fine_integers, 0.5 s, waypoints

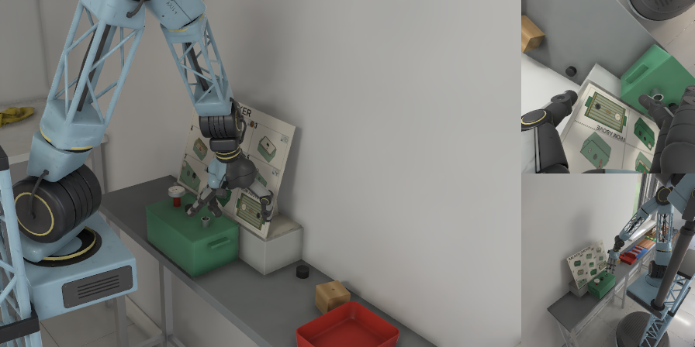R 515 44 183, 26 9 -96, -63 77 -10, 109, tips 0 -67 176, 30 124 157, 0 65 178, -30 123 159. Camera -201 -1145 929, 49 76 -42, 85 -53 3
51464,4407,18259,-9836,26870,-77,10873,0,-6670,17612,3034,12444,15728,0,6533,17815,-3034,12269,15886

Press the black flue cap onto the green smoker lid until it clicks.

58440,-3445,9788,-15030,24277,1123,10933,0,-6691,17610,3034,12410,15788,0,6486,17808,-3034,12513,15648
